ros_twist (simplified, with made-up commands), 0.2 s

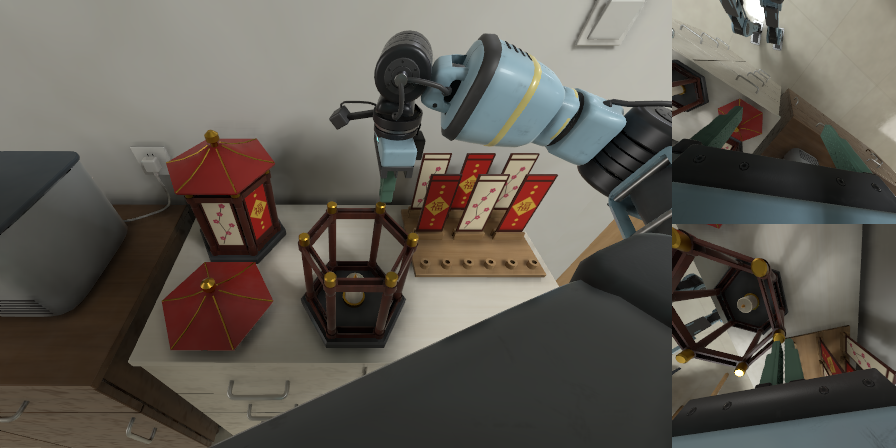R 453 -271 237, -1 -1 -100, 92 -39 0, 5. L 271 226 371, 0 0 -100, 0 100 0, 110. Base. Head -23 46. Camera 111 -31 577, 64 -27 -72, -39 -92 0

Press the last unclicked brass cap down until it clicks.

right_twist: {linear: {x: 0.039, y: -0.186, z: 0.011}, angular: {x: 0.03, y: 0.00, z: 0.00}}
right_gripper: {position: 0.013}
left_twist: {linear: {x: 0.000, y: 0.000, z: 0.000}, angular: {x: 0.00, y: 0.00, z: 0.00}}
left_gripper: {position: 0.110}
cmd_vel: {linear: {x: 0.000, y: 0.000}, angular: {z: 0.00}}
head: {pan: 0.00, tilt: 0.00}
